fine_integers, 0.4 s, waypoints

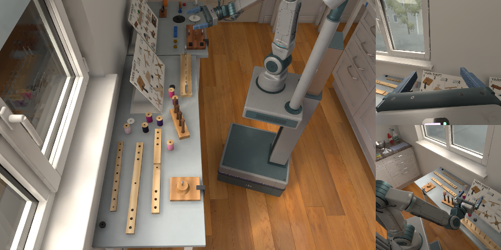R 528 -8 1236, 84 54 -7, 54 -83 11, 110. Base. Camera 169 1254 2065, 17 -58 -79, -96 -29 0
52813,-780,123558,-19775,-6997,-18972,11000,0,0,0

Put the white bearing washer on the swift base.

52813,-780,123558,-19775,-6997,-18972,11000,399,2,130
